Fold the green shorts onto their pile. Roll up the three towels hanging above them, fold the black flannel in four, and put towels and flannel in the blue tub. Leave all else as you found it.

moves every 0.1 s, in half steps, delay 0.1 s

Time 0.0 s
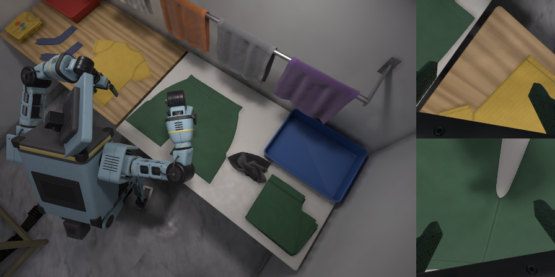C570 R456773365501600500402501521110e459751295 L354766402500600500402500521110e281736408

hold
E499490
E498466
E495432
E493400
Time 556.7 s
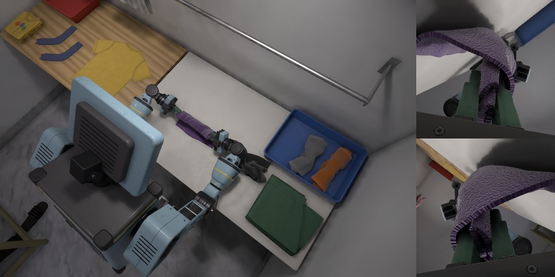C570 R484801360425534557488577438013e481790265 L451801384575534444556422528014e366789351

R506518501536484458500 L496520508550516480500
R507518502533486460500 L498518511547514482500
R514522512518492471500 L506522518534508492500
R522526519503498480500 L515526526520500503500
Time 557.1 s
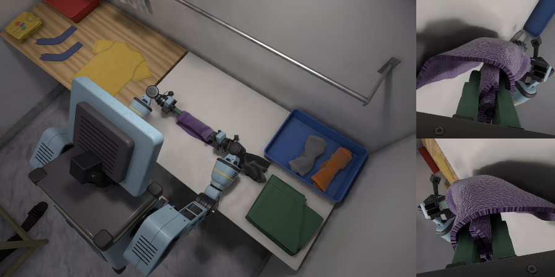C570 R484805361430542558522590461013e483789264 L452805385575542449543410490014e364789352

R525528526495502484500 L518528531513498510500
R524528525494504485500 L516526531511496512500
R516516515 L508516521
R508506504496502495500 L503506510505498504500
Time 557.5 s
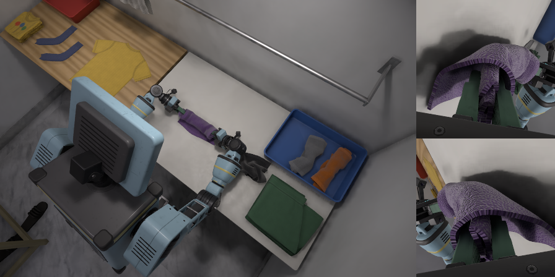C570 R488811366435550557530586459013e485786268 L456810390573550454548414483014e367786355

hold
hold
hold
R502502499
R500502500499500498510
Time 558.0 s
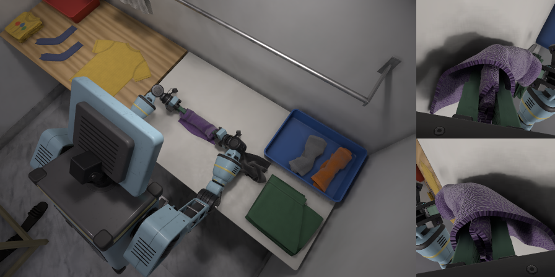C570 R489811367436551557531586459013e485786268 L456810391573551455548414481014e368786355

R498500501499500498508
R500500503
hold
L498500501
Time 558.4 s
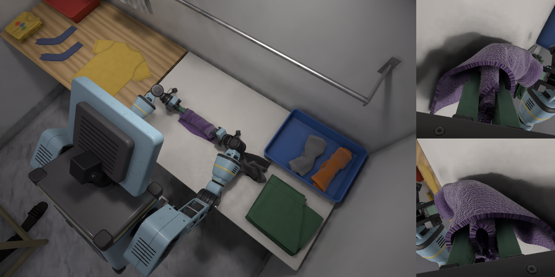C570 R488811367436551557532585459021e485786268 L456810391573551455549415482014e367786355

hold
R502498499 L500500500500500500500
R510494493
R516490485
R521488482 L498500501
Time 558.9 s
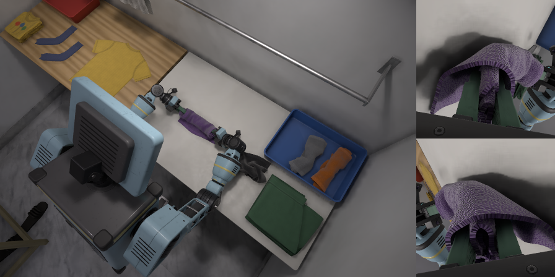C570 R489811367436552557532585458021e485786268 L456811391573551455549414482014e367786355

R523488480
R521486482
R521486482
R521488482e505500494
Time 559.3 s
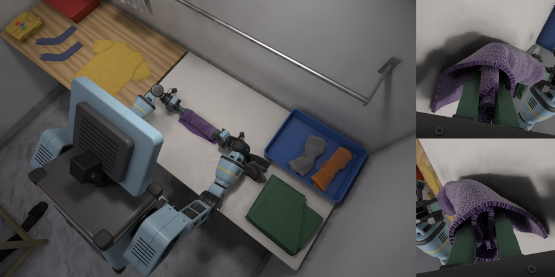C570 R494807362436552557532585458021e488786265 L456811391573551455549414482014e367786355

R521488482
R520488483
R521488482
R520488483
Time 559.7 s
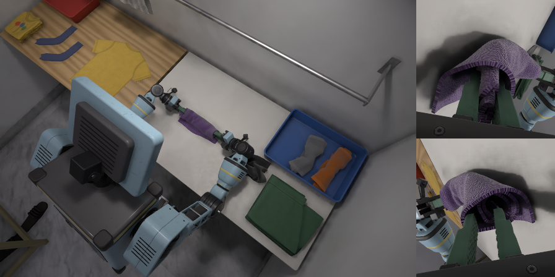C570 R498805359436552557532585458021e489786264 L455811391573551455549415482014e367786355

R520486483
R520486483
R521488484
R513494490
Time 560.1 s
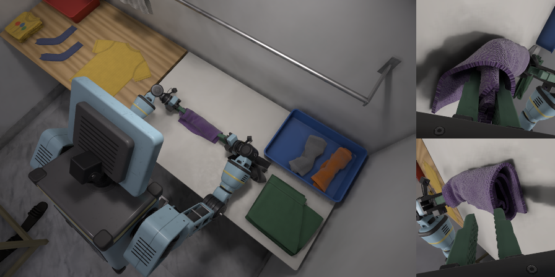C570 R503802354436552557532585458021e493785261 L455811391573551455549415482014e367786355

hold
hold
R492496506488508504510
R487492512473518508520
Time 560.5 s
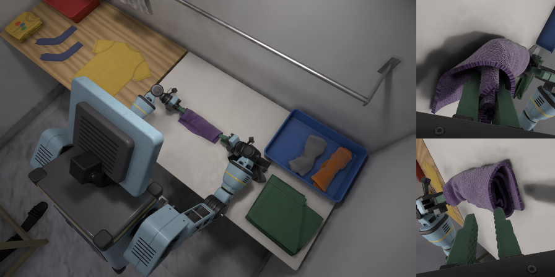C570 R504801353436552557532585458021e493785261 L455811391573551455549415482014e367786355

R485490516469520508500
R482490516469520508513
R482490516470520507500
R484492515470520507509
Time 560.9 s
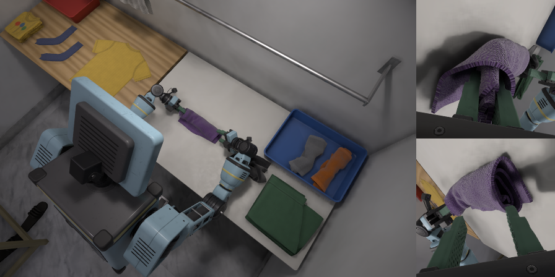C570 R500799357441560554517574435051e492784264 L456811391573551455549415482014e367786355

R485492514469518508500
R484490515469518508510
R484490515469520506500
R482490513469520506505
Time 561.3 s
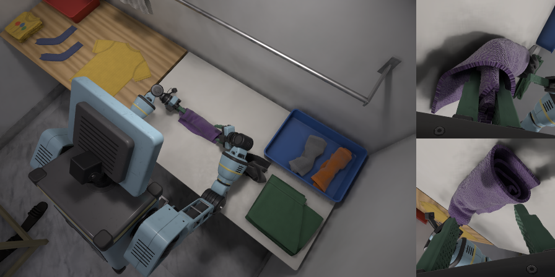C570 R497798360444567548505561421070e491782268 L456810391573551455549415482014e367786355

R478496517472522506500
R474502522476526505505
R472504523478528504500
R470502523477528502505
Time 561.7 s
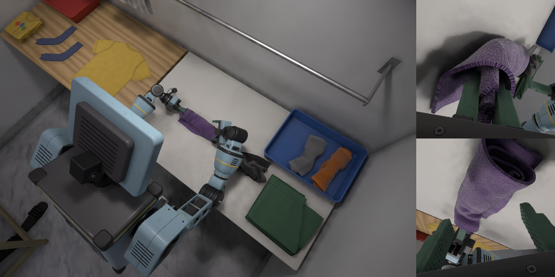C570 R493797364448574543488543410080e489780274 L456811391573551455549415482014e367786355

R470504523477528502500e472496526
R472504523477528502505e470494527
R472504523477526502500
R471502522477526502505
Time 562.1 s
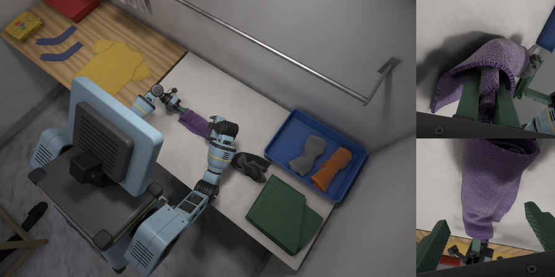C570 R486798369455580540467527409090e484780279 L456810391573551455549415482014e367786355

R471504522477528502500
R471504522478528501505
R470504523480526503500
R471504522480526503500
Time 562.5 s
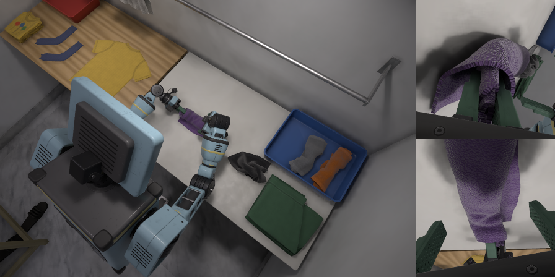C570 R480799373461586534449511415100e479777285 L456811391573551455549415482014e367786355

R472514519483518500500
R472522519490508497500
R474528519494504495500
R476528518495504496500
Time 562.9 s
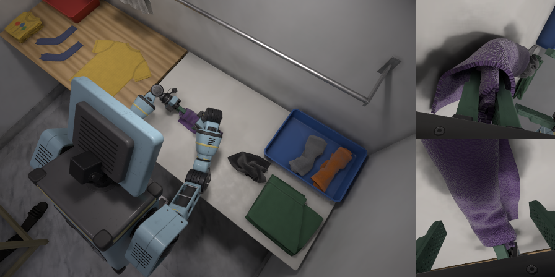C570 R474801378465589529438501422100e474774290 L456811391573551455549415482014e367786355

R486528511
R494528502
R500528500
R500528500
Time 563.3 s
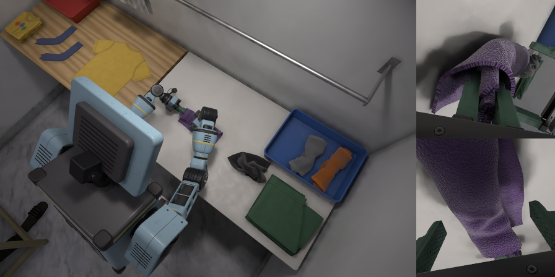C570 R471808381467590527436500423100e472773292 L455811391573551455549415482014e367786355

R500528500
R500528500
R502528499
R500526500
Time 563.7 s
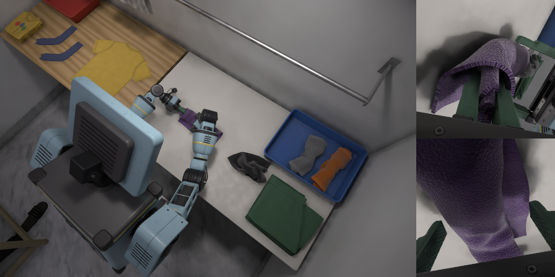C570 R471814381467590527436500423100e471774291 L455811391573551455549415482014e367786355

R500516500
hold
hold
hold
hold
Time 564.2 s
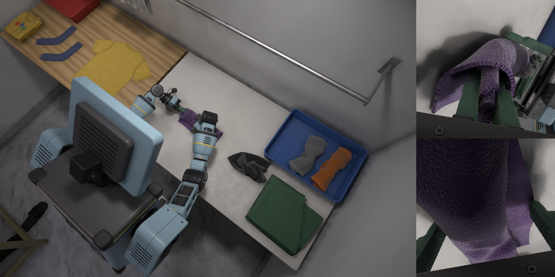C570 R471817380467590527436500423100e471775291 L456810391573551455549415482014e367786355

R500500500499500498497
hold
R499500498500500500500
R499500498500500500497
R500500500
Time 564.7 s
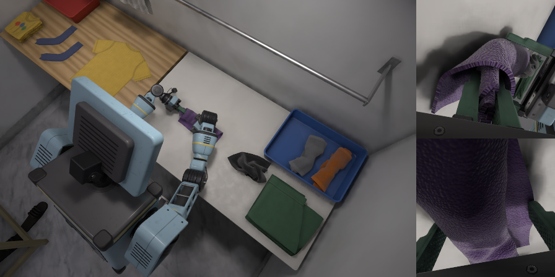C570 R471817380468591527436500423097e471775291 L455811391573551455549415482014e367786355

R500498500500500500497
R500500500
hold
R500500500500500500497
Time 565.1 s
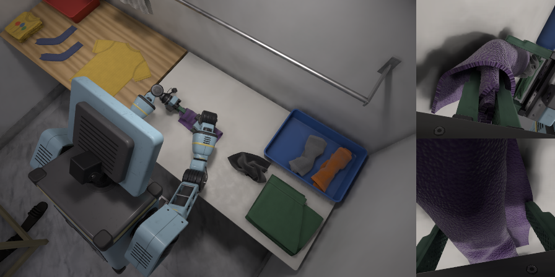C570 R471817380468591527436500423091e471775291 L456811391573551455549415482014e367786355

hold
R500500500500500500497
hold
R500500500500500500497
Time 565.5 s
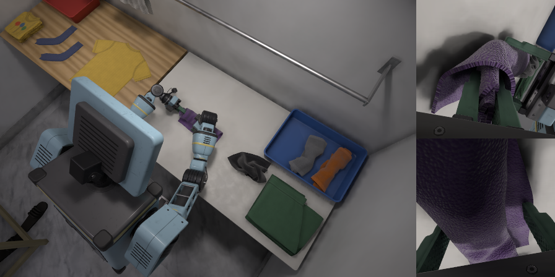C570 R471817380468591527436500423085e471775291 L456811391573551455549415482014e367786355

hold
R499500498500500500497
hold
hold
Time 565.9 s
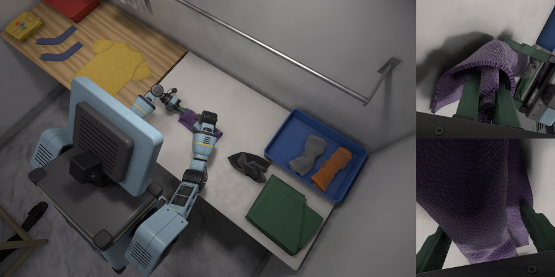C570 R471817380468591527436500423079e471775290 L456811391573551455549415482014e367786355

R500500500500500500497
hold
R500500500500500500497
hold
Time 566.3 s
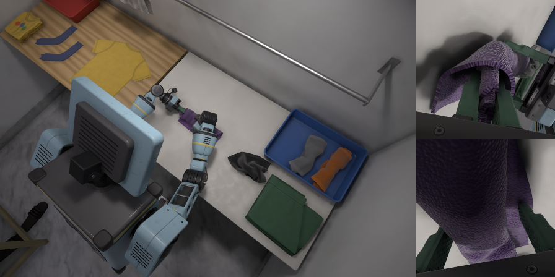C570 R471817380468591527436500423076e471775290 L456811391573551455549415482014e367786355

R499500498500500500497
hold
R500502500500500500497
hold
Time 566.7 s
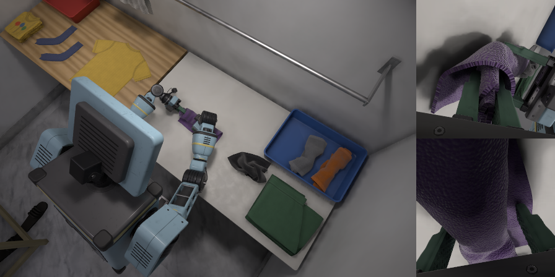C570 R470817380468591527436500423067e471775290 L456811391573551455549415482014e367786355

R500500500
R500500500500500500497
R499500498
R499500498498500501497
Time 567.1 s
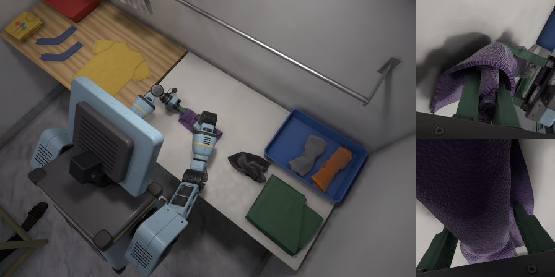C570 R471817380468591527436500423064e471775290 L456811391573551455549415482014e367786355

hold
R500500500500500500497
hold
R500500500500500500497
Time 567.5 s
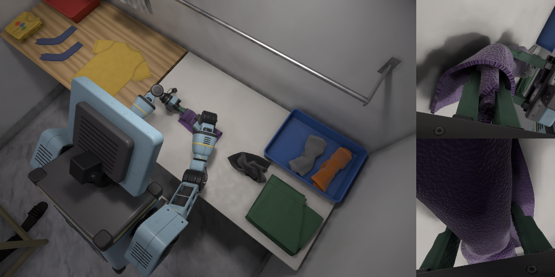C570 R470817380467591527436500423058e471775290 L456811391573551455549415482014e367786355

hold
R500500500500500500497
hold
R500502500500500500497
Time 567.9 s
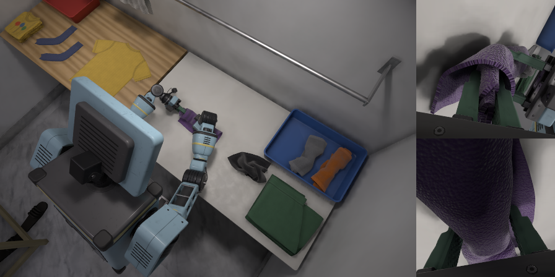C570 R470817380467591527436500423052e471775290 L456811391573551455549415482014e367786355

R499502498
R499500498500500500497
hold
R500500500500500500497
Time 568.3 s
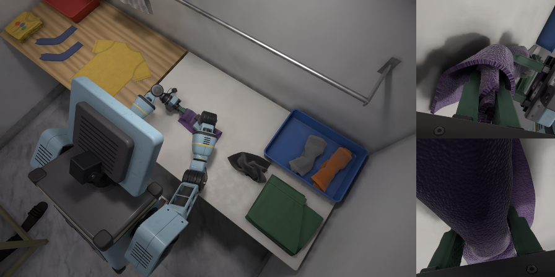C570 R470817380468591527436500423047e471775290 L456811391573551455549415482014e367786355

hold
R500500500500500500497
hold
R500500500500500500497
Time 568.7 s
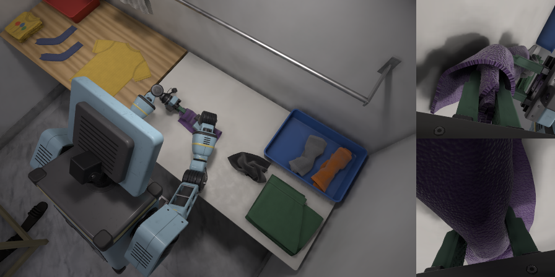C570 R470817380468591527436500423041e471775290 L456811391573551455549415482014e367786355

hold
R499500498500500500497
hold
R502502499500500500497
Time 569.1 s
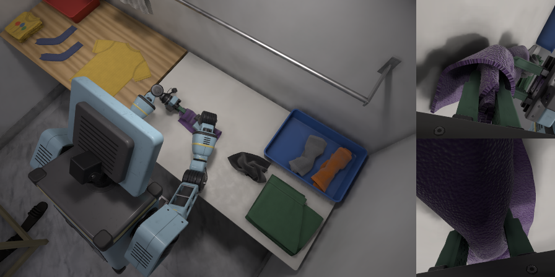C570 R470817380467591527436500423036e471775290 L456811391573551455549415482014e367786355

hold
R500500500500500500497
hold
R500502500500500500497
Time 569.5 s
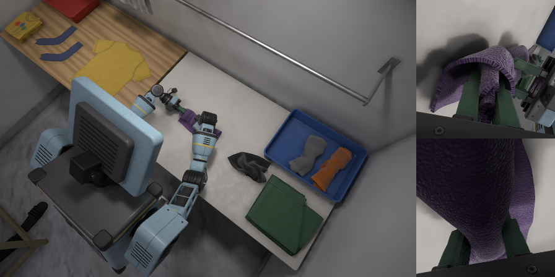C570 R470817380467591527436500423031e471776290 L456811391573551455549415482014e367786355

hold
hold
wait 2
R500500500500500500497 L500500500
hold
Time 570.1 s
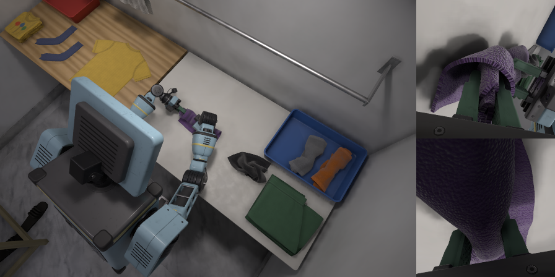C570 R470817380467590527436500423028e471776290 L456811391573551455549415482014e367786355

R500502500500500500497
hold
R500502500500500500497
hold
R500502500500500500497
hold
R500502500500500500497
hold
R500502500499500498497
hold
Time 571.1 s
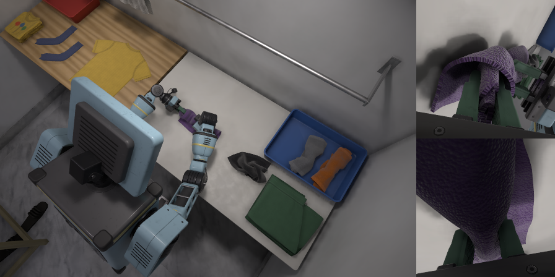C570 R470817380467590528436501423024e471776290 L456811391573551455549415482014e367786355

R500502500500500500497
R500504500498500501497
R500504500498500501497
R500502500
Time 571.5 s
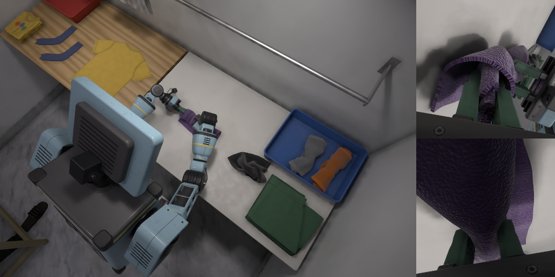C570 R470817380467590527436500423023e471775290 L456810391573551455549415482014e367786355

R500504500500500500497
L500500500500500500507
R500502500499500498497
L501500502500500500510
R500504500500500500497 L500500503500500500509
R500504500500500500497 L500500500500500500497
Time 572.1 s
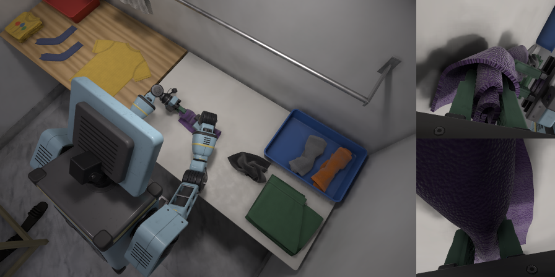C570 R470817380467591527436500423023e471775290 L456810391573551455549414482024e367786355

L500502500500500500490
R500502500500500500497
L501500502500500500507
R500504500500500500497 L498498501
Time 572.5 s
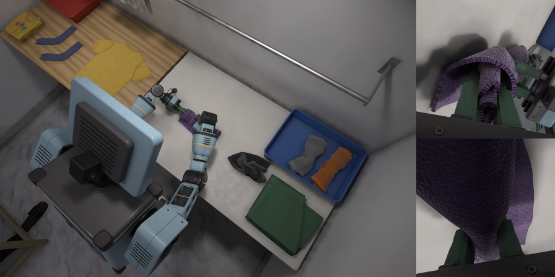C570 R470817380467590528436501423023e471776290 L456811391573551455549414482016e367786355

L489494506
L478488514
L473486518
L473484518
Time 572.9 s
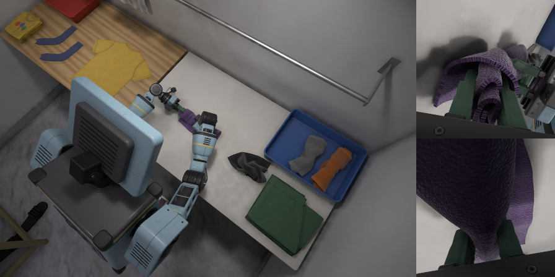C570 R470817380467590528437501423023e471776290 L453809392573551454549414482023e366786356

R500504500499500498497 L475484516
L475486516
L475486516
L474486515
